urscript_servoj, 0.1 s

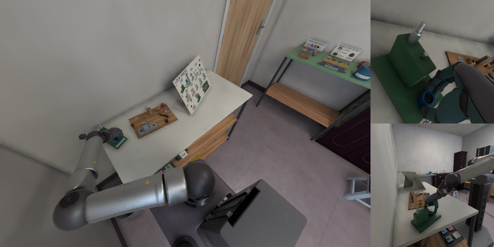R joints -63 87 -69 81 58 37 43, 632 162 33, 2 1 -100, 74 -67 1, 21, tips 15 28 125, 24 66 126, 6 63 125, -10 41 59, -22 40 54. Torso joints 727. Base. Camera -1 108 804, 46 -39 -80, -65 -76 0
servoj([-1.1070, 1.5109, -1.1976, 1.4148, 1.0084, 0.6518, 0.7463])
rq_move(199)
set_thumb([0.015, 0.028, 0.125])
set_index([0.024, 0.066, 0.126])
set_middle([0.006, 0.063, 0.125])
set_ring([-0.010, 0.041, 0.059])
set_little([-0.022, 0.040, 0.054])
set_torso([0.727])
set_base([0.000, 0.000, 0.0000])

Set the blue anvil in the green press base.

servoj([-1.1045, 1.5179, -1.1935, 1.4098, 1.0100, 0.6479, 0.7515])
rq_move(238)
set_thumb([0.016, 0.031, 0.124])
set_index([0.024, 0.063, 0.125])
set_middle([0.006, 0.062, 0.125])
set_ring([-0.010, 0.041, 0.060])
set_little([-0.021, 0.040, 0.055])
set_base([0.000, 0.000, -0.0002])
